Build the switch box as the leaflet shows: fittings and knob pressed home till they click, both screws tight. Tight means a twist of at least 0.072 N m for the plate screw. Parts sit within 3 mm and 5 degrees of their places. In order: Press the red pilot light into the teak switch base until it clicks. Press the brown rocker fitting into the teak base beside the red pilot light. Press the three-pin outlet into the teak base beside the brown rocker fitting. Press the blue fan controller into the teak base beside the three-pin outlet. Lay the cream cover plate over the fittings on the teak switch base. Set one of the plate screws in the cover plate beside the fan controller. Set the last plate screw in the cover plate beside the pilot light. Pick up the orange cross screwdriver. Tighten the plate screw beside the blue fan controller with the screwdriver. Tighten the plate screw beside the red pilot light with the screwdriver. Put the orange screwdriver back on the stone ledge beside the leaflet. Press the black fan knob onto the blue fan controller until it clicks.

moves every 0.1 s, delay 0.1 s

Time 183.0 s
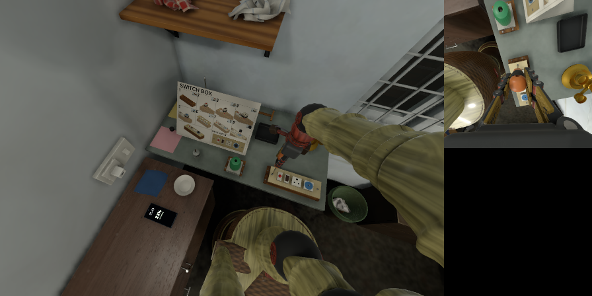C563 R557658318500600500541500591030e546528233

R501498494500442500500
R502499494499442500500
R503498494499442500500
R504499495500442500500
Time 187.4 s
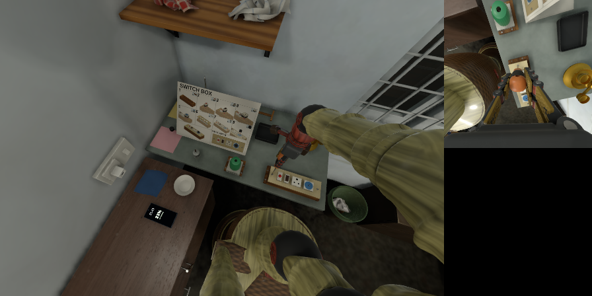C563 R557660318499600500561501579030e547528235

R504500500500542500500
R502500499500525500500
hold
hold
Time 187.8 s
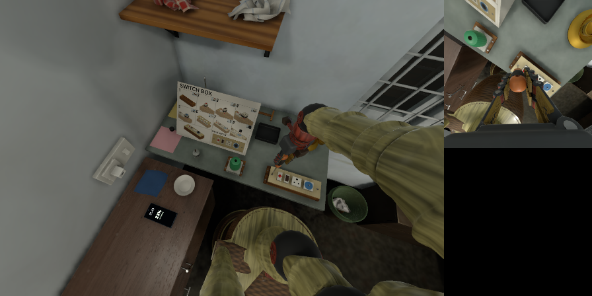C563 R558660319499600500594501533030e547528236

hold
R501497498
R501495498500498500500
R499494498500484500500
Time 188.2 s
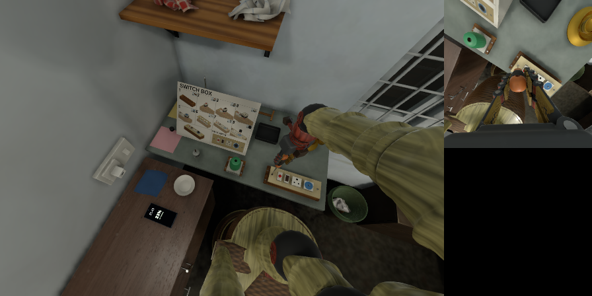C563 R558659319499600501595501531030e547528236

R498496497500468500500
R497498496500454500500
R497499496500446500500
R498499495500443500500
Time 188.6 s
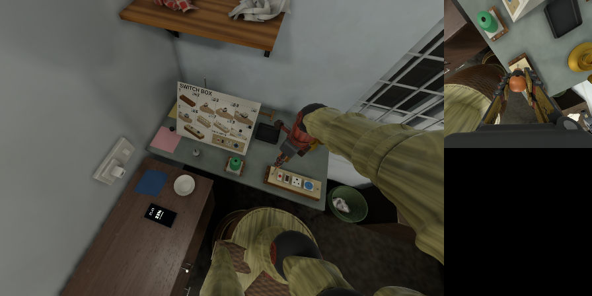C563 R557659318500600500567500574030e546528234

R499499494500442500500
R500498494500442500500
R501498494500442500500
R502498494499442500500
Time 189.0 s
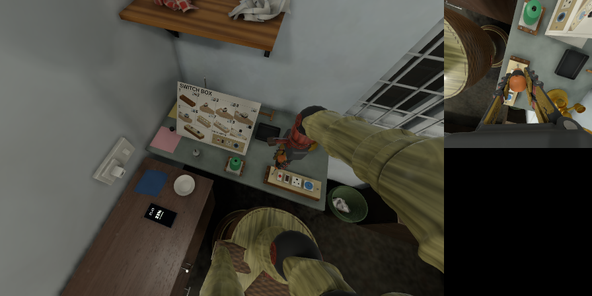C563 R557659317499600501499499600030e546528232

R503498494499441500500
R504499495500441500500
R505499495500442500500
R505499496500442500500
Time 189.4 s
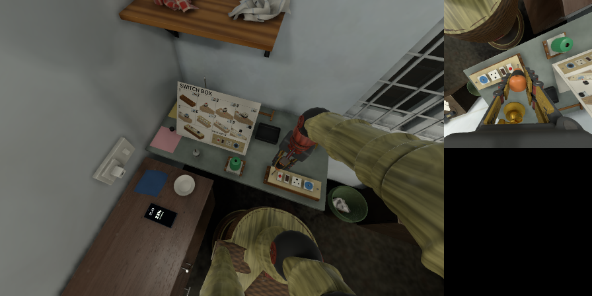C563 R558659315499600500417499556030e546528231

R505498498500442500500
R506498499500442499500
R506498500500441499500
R505499500500441500500
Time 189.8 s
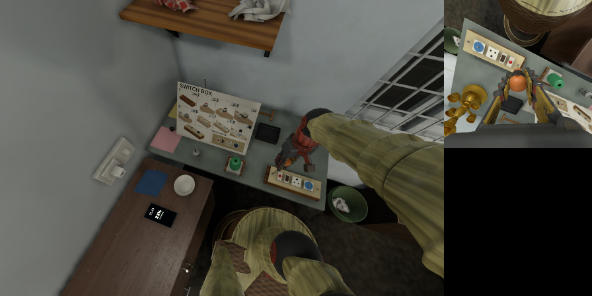C563 R560659314500600500403500474030e546528231

R505499501500442500500
R504498502500442500500
R503498503500441500500
R502498504500441500500
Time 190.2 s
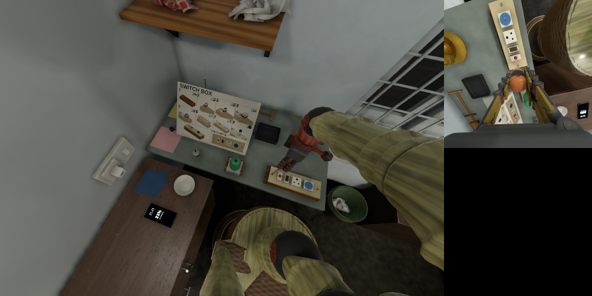C563 R561659316499600500457500410030e546528232

R502499504501443500500
R501498503501450500500
R500499501500459500500
R500500500500476500500
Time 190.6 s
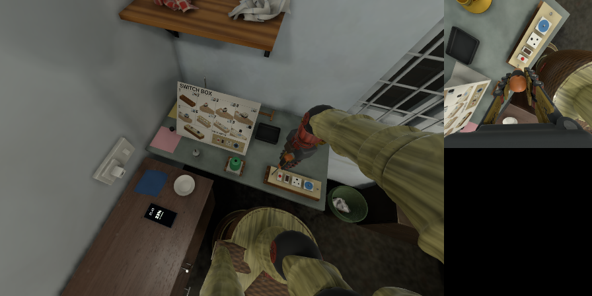C563 R562659317499600500533501406030e546528234

R500502500500491500500
R501502499
R501502498500503500500
R501502497501518501500
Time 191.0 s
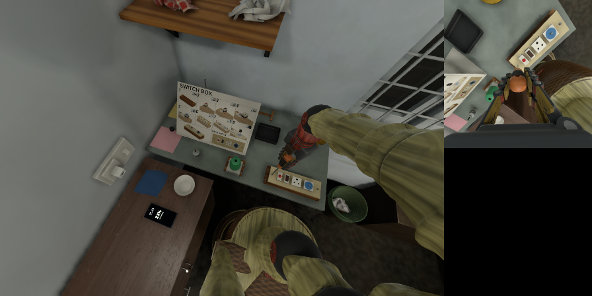C563 R561660318500600500546500411030e547528235

R501501495501535500500
R501501495500548500500
R500501494500556501500
R499501494500559501500
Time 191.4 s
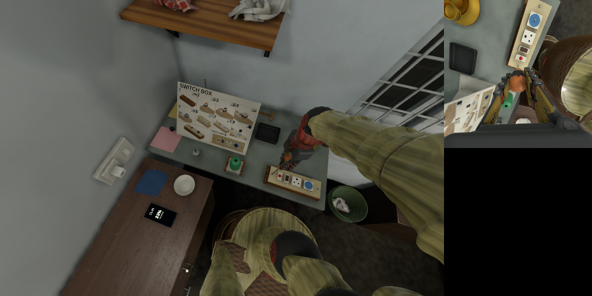C563 R562660317500600500494500400030e546528235

R498501494500560501500
R497501495501560501500
R497502496501559501500
R496501497501559500500
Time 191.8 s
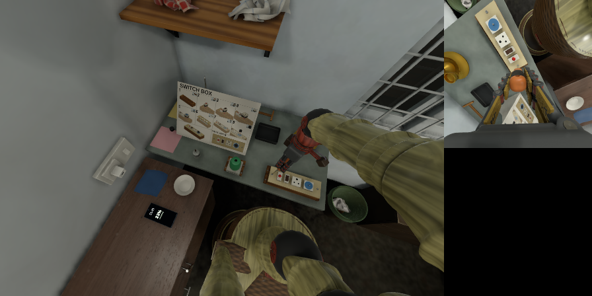C563 R560660315500600500420500440030e546528233

R496501498501560500500
R496502499501560500500
R497502500501559501500
R497502500501554500500
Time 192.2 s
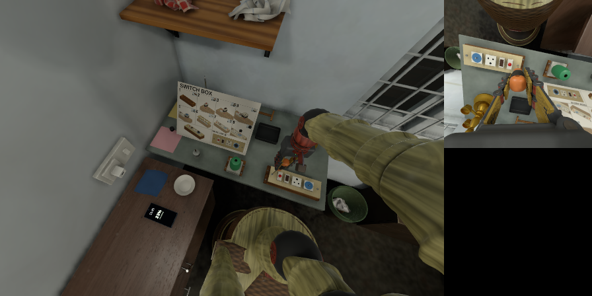C563 R559660315500600499402500520030e546528233

R498501500501546500500
R499501499501528500500
hold
hold
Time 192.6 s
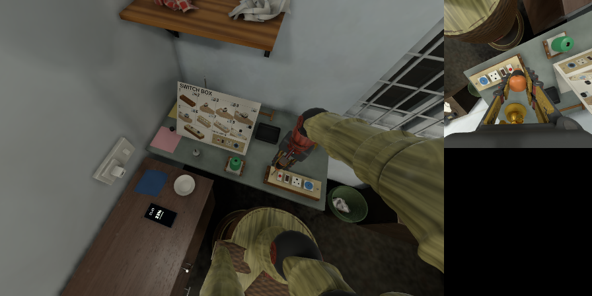C563 R557660315499600500425500567030e546528233

hold
R500501500501515500500
R499501501501529500500
R499501501501534500500
